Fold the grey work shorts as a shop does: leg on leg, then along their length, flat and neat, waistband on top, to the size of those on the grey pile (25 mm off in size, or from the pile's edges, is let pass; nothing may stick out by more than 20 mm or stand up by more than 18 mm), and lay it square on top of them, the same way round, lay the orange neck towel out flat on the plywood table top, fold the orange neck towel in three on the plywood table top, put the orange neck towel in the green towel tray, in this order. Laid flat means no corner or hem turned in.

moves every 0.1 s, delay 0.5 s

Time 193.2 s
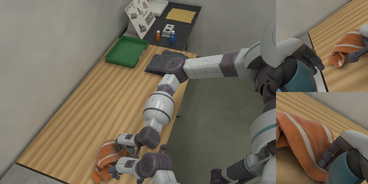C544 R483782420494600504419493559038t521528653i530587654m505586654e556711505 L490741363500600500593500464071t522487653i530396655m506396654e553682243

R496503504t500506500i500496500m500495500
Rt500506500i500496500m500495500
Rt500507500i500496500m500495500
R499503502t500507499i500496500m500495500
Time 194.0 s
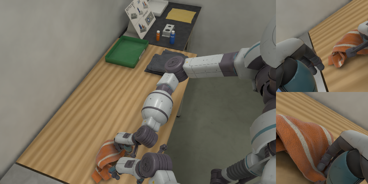C544 R481782421494600504419493559021t521534654i530577654m505574655e555709506 L490741363500600500593500464071t522487653i530396655m506396654e553682243

Rt500505500i500495500m500494499
Rt500506500i500494500m500495499
Rt500507499i500493499m501498499
Rt500504499m501497499
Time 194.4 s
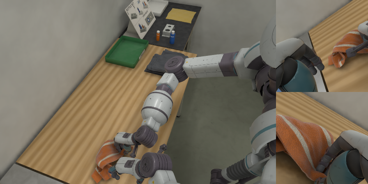C544 R480782422494600504419492559008t521541653i530572655m505569655e555709506 L490741363500600500593500464071t522487653i530396655m506396654e553682243

R501502500t501514496i500491497m501493498
R501497500t502522492i499485494m501490496
R502492500t503529489i499482492m501489494
R502486500m501489494
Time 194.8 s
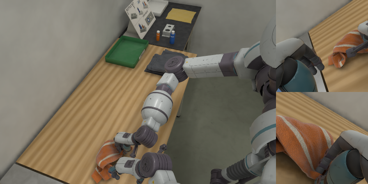C544 R480782422493600505419492559001t521544654i530568656m505564656e555709506 L490741363500600500593500464071t522487653i530396655m506396654e553682243

R503483500
R505481501500498500500e499489507
R507481502500496500500e500487511
R508480503500495500500
